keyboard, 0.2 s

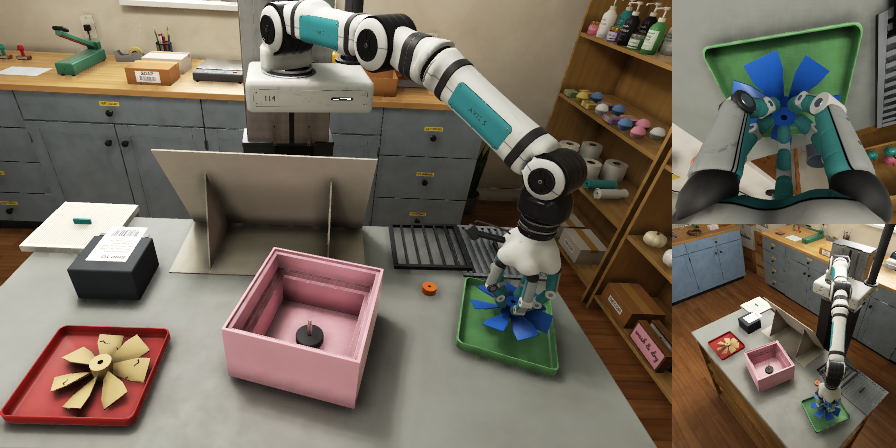R 352 528 552, 3 100 -4, 99 -3 15, 27, tips 0 -21 146, 20 -7 147, 13 17 147, -13 17 147, -20 -7 147. Base. Camera 599, 3 56 83, 100 -5 0

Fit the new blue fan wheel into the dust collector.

> a9 r43 x15
